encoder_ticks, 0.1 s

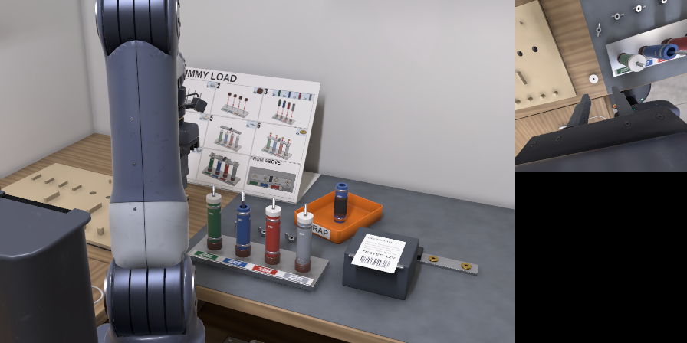R joints -28 16 94 0 70 28, 393 174 162, 0 -1 -100, 0 -100 1, 42. Torso joints 456. Camera -504 -400 652, 84 36 -41, 40 -92 1
1733,2227,3119,2043,2847,2362,42,456

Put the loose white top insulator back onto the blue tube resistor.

1704,2281,3161,2047,2750,2390,42,456
